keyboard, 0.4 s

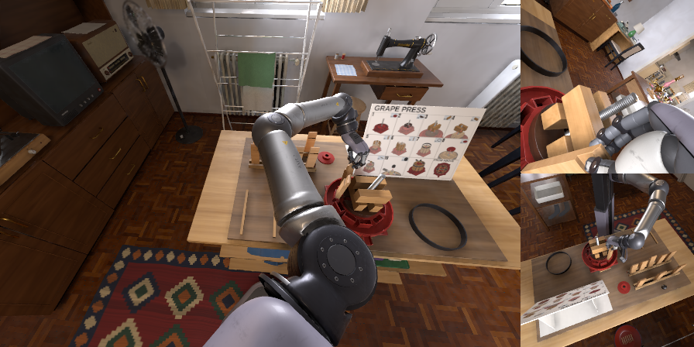R 320 482 405, 7 98 -18, 51 -19 -84, 4, tips 13 31 104, 20 48 105, 5 48 105, -8 30 53. Base. Head -46 53. Camera 683, 0 80 60, 100 0 0

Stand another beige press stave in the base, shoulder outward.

> d8 f5 s4 i2 j3 x4
